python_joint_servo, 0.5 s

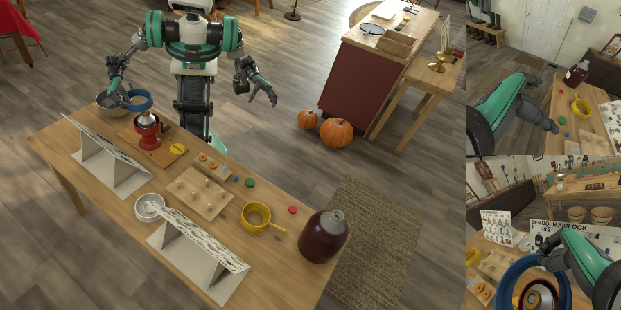R joints 16 46 6 122 47 -68 70, 536 -275 318, 42 63 -66, 85 -53 3, 0, tips 14 40 124, 23 52 125, 6 52 125, -10 43 56, -22 42 51. L joints 19 13 8 135 -14 -95 85, 498 353 340, 79 -14 -59, -17 -99 0, 96, tips 15 12 123, 21 -106 124, 4 -106 125, -13 -107 122, -28 -104 102. Torso joints 300. Base. Camera 1595 93 1182, -66 9 -74, 4 100 9
right.servo_j([0.274, 0.800, 0.107, 2.122, 0.824, -1.182, 1.222])
right.gripper.move(0.000)
right.move_thumb(0.014, 0.040, 0.124)
right.move_index(0.023, 0.052, 0.125)
right.move_middle(0.006, 0.052, 0.125)
right.move_ring(-0.010, 0.043, 0.056)
right.move_little(-0.022, 0.042, 0.051)
left.servo_j([0.323, 0.231, 0.142, 2.359, -0.239, -1.649, 1.490])
left.gripper.move(0.096)
left.move_thumb(0.015, 0.012, 0.123)
left.move_index(0.021, -0.106, 0.124)
left.move_middle(0.004, -0.106, 0.125)
left.move_ring(-0.013, -0.107, 0.122)
left.move_little(-0.028, -0.104, 0.102)
torso.move(0.300)
base.move(0.000, 0.000, 0.000)

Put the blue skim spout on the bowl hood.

right.servo_j([0.151, 0.724, 0.032, 2.072, 0.752, -1.002, 1.132])
right.move_thumb(0.019, 0.071, 0.108)
right.move_index(0.021, 0.042, 0.120)
right.move_middle(0.004, 0.035, 0.114)
right.move_ring(-0.010, 0.044, 0.055)
left.servo_j([0.323, 0.230, 0.144, 2.359, -0.238, -1.648, 1.490])
